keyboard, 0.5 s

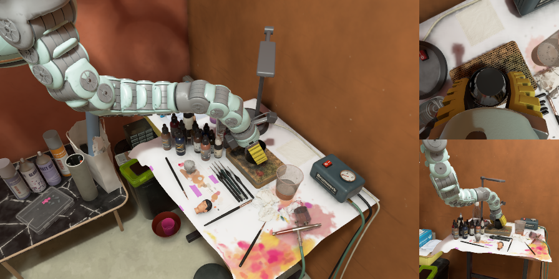R 139 656 641, 43 89 12, 28 0 -96, 54. Camera 1406, 0 69 72, 100 0 0

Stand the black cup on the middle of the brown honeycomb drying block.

> f1 z21
